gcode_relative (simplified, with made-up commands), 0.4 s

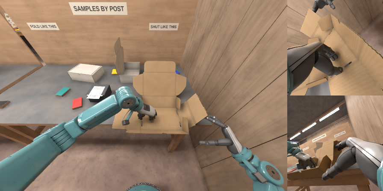R 385 -272 858, 37 91 -20, 83 -22 52, 96, tips 15 -12 123, 21 107 124, 4 106 125. L 479 -13 802, 20 11 -97, -9 99 10, 37, tips 15 -21 125, 21 -72 126, 4 -73 125. Base. Head 0 45. Camera 186 1 1274, 71 0 -70, 0 -100 0

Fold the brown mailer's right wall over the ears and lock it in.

T1 G91 G1 X2.1 Y35.5 Z4.7 A-1.5 B-2.1 C-0.8 S95.9
T2 G91 G1 X0.0 Y0.0 Z0.0 A0.0 B0.0 C0.0 S48.4
